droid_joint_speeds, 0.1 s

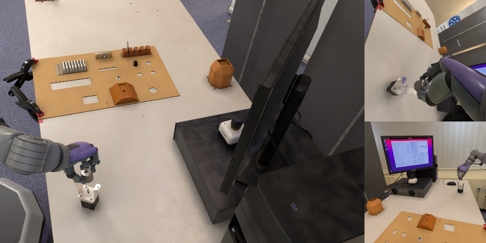R joints 94 104 106 40 -93 -101, 131 -603 161, 5 -31 -95, 99 13 1, 22, tips 15 26 122, 25 63 123, 6 63 122, -8 29 65, -17 30 57. Torso joints 496. Camera -255 -962 921, 66 21 -73, 41 -90 11

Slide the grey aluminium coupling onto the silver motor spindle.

[0.01, -0.01, -0.007, 0.00, 0.01, -0.01, 0.92, 0.000, 0.000, 0.000, 0.000, 0.000, 0.000, 0.000, 0.000, 0.000, 0.000, 0.000, 0.000, 0.000, 0.000, 0.000, 0.000]
